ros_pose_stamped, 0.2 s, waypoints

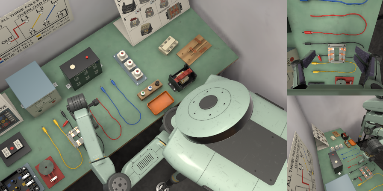R 607 164 123, 0 -1 -100, -95 32 0, 108. Base. Camera 180 390 1623, 17 -30 -94, -84 -54 2
pose: {position: {x: 0.6068, y: 0.1643, z: 0.1231}, orientation: {x: 0.584, y: -0.812, z: 0.004, w: 0.004}}
gripper: {position: 0.1079}
base: {forward: 0.0000, left: 0.0000, turn_left: 0.000}

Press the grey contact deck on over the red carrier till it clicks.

pose: {position: {x: 0.6165, y: 0.2056, z: 0.1121}, orientation: {x: 0.584, y: -0.812, z: 0.002, w: 0.000}}
base: {forward: 0.0000, left: -0.0001, turn_left: 0.000}
